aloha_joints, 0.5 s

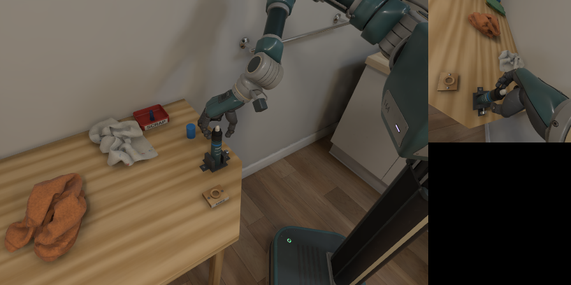R joints 110 35 -128 124 -133 57 -83, 489 -48 931, -1 0 -100, 99 16 -1, 39, tips 15 19 124, 24 73 125, 6 74 125, -10 40 66, -21 39 60. Torso joints 704. Base. Camera 435 525 1469, 8 -70 -71, -99 -15 4
[1.918, 0.613, -2.232, 2.158, -2.329, 0.994, -1.442, 0.41, 0.015, 0.019, 0.124, 0.024, 0.073, 0.125, 0.006, 0.074, 0.125, -0.010, 0.040, 0.066, -0.021, 0.039, 0.060, 0.704, 0.000, 0.000, 0.000]

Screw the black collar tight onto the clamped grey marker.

[1.972, 0.724, -2.319, 2.062, -2.078, 0.487, -2.284, 0.32, 0.015, 0.027, 0.124, 0.024, 0.072, 0.125, 0.006, 0.073, 0.125, -0.010, 0.040, 0.066, -0.021, 0.039, 0.060, 0.704, 0.000, 0.000, 0.000]
